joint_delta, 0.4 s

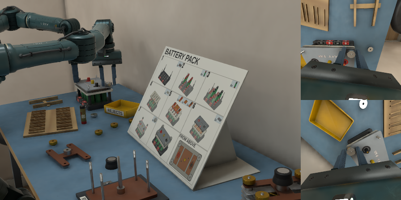R joints 89 -2 -85 56 -94 94 168, 534 45 96, 0 0 -100, -94 34 0, 31. L joints 103 45 -104 105 -82 83 -137, 453 194 96, 0 0 -100, 26 97 0, 30. Torso joints 293. Base. Camera -33 -1374 485, 44 85 -29, 88 -48 -5

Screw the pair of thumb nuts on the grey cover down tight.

R509500506499506508504507 L508500507500509509500503 B500500500
